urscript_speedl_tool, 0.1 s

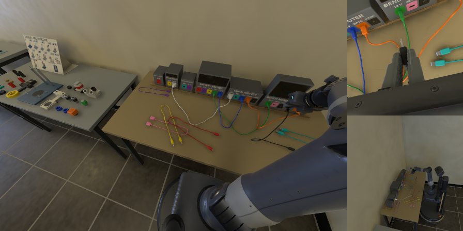R 548 407 374, 21 83 52, 93 -1 -38, 11. Base. Camera 593, 0 79 61, 100 0 0

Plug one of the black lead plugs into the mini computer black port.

speedl(in_tool([-0.036, -0.126, 0.227, 0.16, -0.09, -0.21]), a=5)
rq_move(255)
set_base([0.000, 0.000, 0.00])
